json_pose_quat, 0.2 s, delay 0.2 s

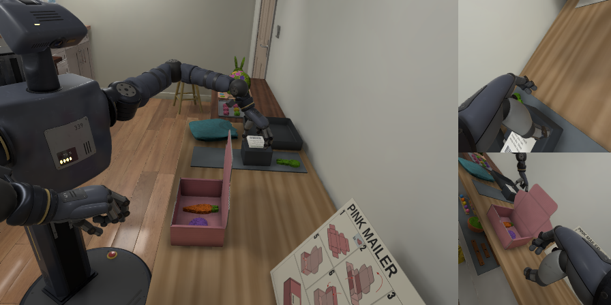R 389 -121 984, 12 32 -94, 32 88 34, 34, tips 15 22 125, 24 71 126, 6 71 125, -10 40 66, -22 39 60. L 441 542 914, 0 0 -100, -100 -2 0, 78, tips 15 0 125, 24 -93 126, 7 -94 125, -10 -41 66, -21 -39 59. Base. Camera 794 -402 1428, -38 78 -50, 87 48 8
{"right": {"position": [0.389, -0.121, 0.984], "rotation": [0.030, 0.172, 0.970, 0.172], "gripper": 0.034, "thumb": [0.015, 0.022, 0.125], "index": [0.024, 0.071, 0.126], "middle": [0.006, 0.071, 0.125], "ring": [-0.010, 0.040, 0.066], "little": [-0.022, 0.039, 0.060]}, "left": {"position": [0.441, 0.542, 0.914], "rotation": [0.002, 0.713, -0.701, -0.001], "gripper": 0.078, "thumb": [0.015, 0.000, 0.125], "index": [0.024, -0.093, 0.126], "middle": [0.007, -0.094, 0.125], "ring": [-0.010, -0.041, 0.066], "little": [-0.021, -0.039, 0.059]}, "base": [0.000, 0.000, 0.000]}

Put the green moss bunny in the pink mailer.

{"right": {"position": [0.388, -0.121, 0.984], "thumb": [0.015, 0.023, 0.125], "index": [0.024, 0.072, 0.126], "middle": [0.006, 0.072, 0.126]}, "left": {"position": [0.473, 0.576, 0.914], "rotation": [0.000, 0.811, -0.585, 0.000], "index": [0.024, -0.094, 0.125]}}
